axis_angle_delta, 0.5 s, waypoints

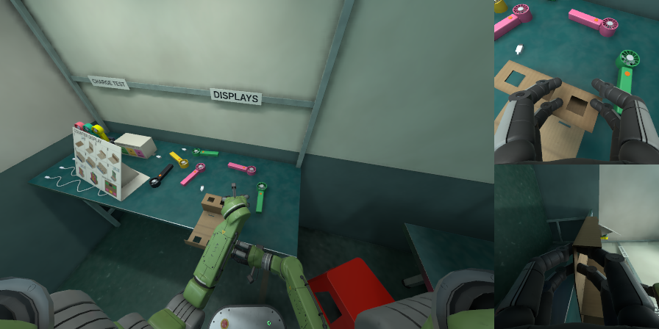R 361 67 7, 36 91 -20, 14 16 98, 0, tips 19 -6 146, 18 6 145, -18 5 145, -18 -7 146. L 545 46 99, 67 6 -74, 9 -100 0, 45, tips 18 30 147, 18 -31 147, -18 -30 147, -18 31 147. Base. Camera 108 0 767, 71 -1 -70, -2 -100 0

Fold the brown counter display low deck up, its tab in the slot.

right position: 0.9 -0.4 2.4; rotation: 0.43 0.90 -0.07 33.9; thumb: 0.0 3.1 -2.2; index: 0.0 -4.0 -3.2; middle: 0.0 -4.1 -3.3; ring: 0.0 4.3 -3.4
left position: -0.1 0.1 -1.9; rotation: 0.21 0.97 0.10 1.1; gripper: 4.5; thumb: 0.0 0.0 0.0; index: 0.0 0.0 0.0; middle: 0.0 -0.4 0.2; ring: 0.0 1.6 0.2
base: 0.0 0.0 0.0
